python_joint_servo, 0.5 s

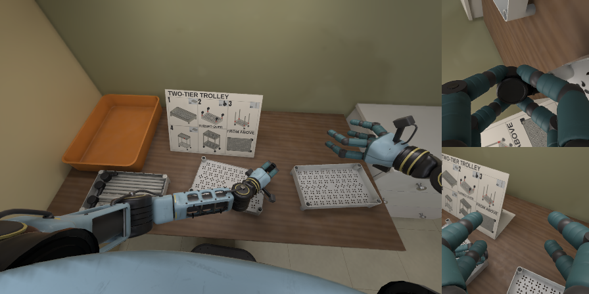R joints -21 38 27 129 79 -55 59, 471 -289 364, 75 52 -41, 57 -82 0, 69, tips 19 -43 131, 19 43 131, -19 43 131, -19 -43 131. L joints 25 6 -77 75 -41 -34 66, 470 -143 110, 74 -52 -42, -21 41 -89, 8, tips 20 9 129, 19 -15 130, -19 -11 129, -19 7 129. Torso joints 801. Base. Head 8 56. Camera 123 8 749, 55 8 -83, 14 -99 0
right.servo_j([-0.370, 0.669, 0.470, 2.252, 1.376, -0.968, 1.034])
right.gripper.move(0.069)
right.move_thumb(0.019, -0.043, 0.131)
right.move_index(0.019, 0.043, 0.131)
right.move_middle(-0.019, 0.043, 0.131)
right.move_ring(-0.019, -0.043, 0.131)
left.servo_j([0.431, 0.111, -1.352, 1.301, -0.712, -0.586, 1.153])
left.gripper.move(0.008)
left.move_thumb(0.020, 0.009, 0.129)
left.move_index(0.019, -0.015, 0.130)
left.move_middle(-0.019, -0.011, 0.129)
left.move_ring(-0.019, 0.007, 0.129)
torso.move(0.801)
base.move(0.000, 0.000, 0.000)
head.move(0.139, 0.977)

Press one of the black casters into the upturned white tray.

left.servo_j([0.443, 0.073, -1.348, 1.232, -0.709, -0.562, 1.160])
left.gripper.move(0.000)
left.move_thumb(0.017, -0.013, 0.116)
left.move_index(0.021, 0.028, 0.094)
left.move_middle(-0.017, 0.026, 0.100)
left.move_ring(-0.016, -0.025, 0.106)
